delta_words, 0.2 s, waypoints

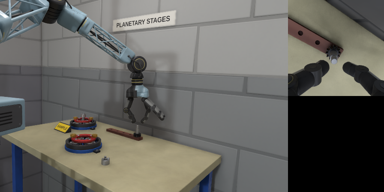R -18 241 1072, 7 100 -1, 98 -7 -16, 24, tips 0 -24 175, 30 125 157, 0 23 178, -30 125 157. Base. Camera 348, 1 11 99, 100 -5 0

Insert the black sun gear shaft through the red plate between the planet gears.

R down 1 tipaway 0 open 1t500500500i500500500m500500500r500500500 B500500500
